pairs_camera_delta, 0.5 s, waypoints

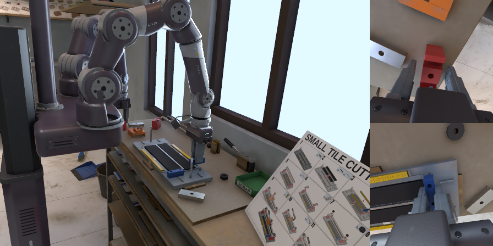R 43 124 973, -6 95 30, 50 29 -82, 15. L -333 -9 1416, -7 95 30, -75 15 -65, 52. Base. Camera 497, 6 -95 -30

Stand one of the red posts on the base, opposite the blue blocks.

R: position x=+0 y=+0 z=+0 grip=-15 | L: position x=+0 y=+0 z=+0 rotation rx=+0.2 ry=+0.1 rz=-0.4 grip=-52 | base forward=+0 left=+0 turn_left=+0.0
